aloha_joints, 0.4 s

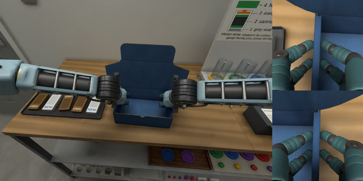R joints 105 38 -116 115 -121 65 -3, 531 -120 897, 54 -1 -84, -1 -100 0, 8, tips 18 -14 130, 19 11 131, -19 10 131, -19 -15 130. L joints 107 35 -118 114 -120 63 -1, 532 110 898, 54 0 -84, 0 -100 0, 8, tips 18 12 131, 19 -13 132, -19 -14 132, -19 10 131. Torso joints 646. Base. Camera 136 6 1350, 71 5 -70, 7 -100 0
[1.872, 0.619, -2.056, 1.985, -2.088, 1.104, -0.024, 0.08, 0.018, 0.012, 0.131, 0.019, -0.013, 0.132, -0.019, -0.014, 0.132, -0.019, 0.010, 0.131, 1.835, 0.664, -2.019, 1.999, -2.112, 1.132, -0.048, 0.08, 0.018, -0.014, 0.130, 0.019, 0.011, 0.131, -0.019, 0.010, 0.131, -0.019, -0.015, 0.130, 0.646, 0.000, 0.000, 0.000]

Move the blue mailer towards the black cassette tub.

[1.964, 0.678, -1.976, 1.985, -1.838, 1.184, -0.192, 0.49, 0.018, 0.035, 0.131, 0.019, -0.036, 0.131, -0.019, -0.035, 0.130, -0.019, 0.035, 0.130, 1.937, 0.705, -1.922, 1.994, -1.820, 1.229, -0.218, 0.49, 0.018, -0.034, 0.130, 0.019, 0.036, 0.131, -0.019, 0.035, 0.131, -0.019, -0.034, 0.131, 0.646, 0.000, 0.000, 0.000]
